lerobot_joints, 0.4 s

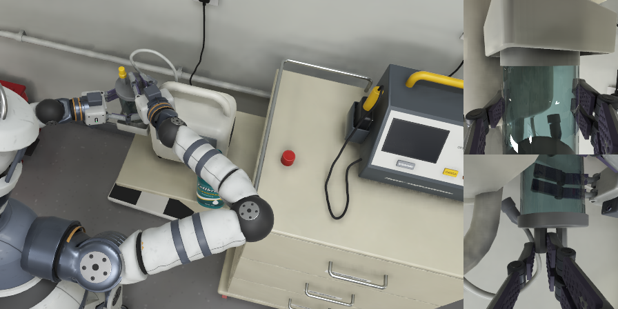R joints 132 66 60 126 -143 -17 66, 483 -125 281, 73 62 -28, -65 76 1, 14. L joints 64 25 115 101 -138 -22 15, 493 -106 166, 51 -84 -17, 86 52 0, 77. Torso joints 428. Camera -163 -435 1132, 50 3 -86, 21 -97 9
{"right_j1.pos": 132.0, "right_j2.pos": 65.7, "right_j3.pos": 60.0, "right_j4.pos": 126.1, "right_j5.pos": -143.3, "right_j6.pos": -17.3, "right_j7.pos": 66.1, "right_grip.pos": 12, "left_j1.pos": 64.1, "left_j2.pos": 24.8, "left_j3.pos": 115.2, "left_j4.pos": 100.7, "left_j5.pos": -137.7, "left_j6.pos": -22.5, "left_j7.pos": 15.1, "left_grip.pos": 64, "t1.pos": 428.2}

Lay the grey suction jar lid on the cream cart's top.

{"right_j1.pos": 130.6, "right_j2.pos": 65.6, "right_j3.pos": 63.9, "right_j4.pos": 129.0, "right_j5.pos": -146.1, "right_j6.pos": -24.9, "right_j7.pos": 70.5, "right_grip.pos": 0, "left_j1.pos": 64.2, "left_j2.pos": 24.9, "left_j3.pos": 115.1, "left_j4.pos": 100.7, "left_j5.pos": -137.6, "left_j6.pos": -22.7, "left_j7.pos": 15.3, "left_grip.pos": 50, "t1.pos": 428.2}
